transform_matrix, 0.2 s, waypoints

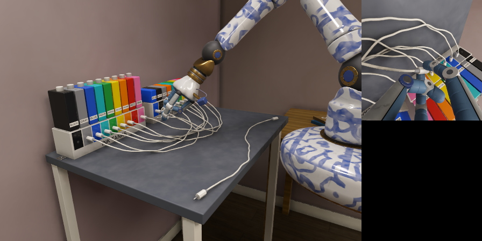R 574 161 97, 46 42 -78, 58 52 63, 20, tips 0 28 103, 13 3 148, -12 5 148. Base. Camera 36 803 352, 57 -76 -31, -81 -59 -4
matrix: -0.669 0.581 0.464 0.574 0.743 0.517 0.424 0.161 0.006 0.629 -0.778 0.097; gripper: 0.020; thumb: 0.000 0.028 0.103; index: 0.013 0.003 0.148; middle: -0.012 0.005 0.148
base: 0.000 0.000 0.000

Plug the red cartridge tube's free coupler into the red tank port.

matrix: -0.537 0.665 0.520 0.602 0.844 0.423 0.330 0.155 0.000 0.616 -0.788 0.098; gripper: 0.005; thumb: 0.000 0.028 0.102; index: 0.002 0.003 0.145; middle: -0.002 0.004 0.144
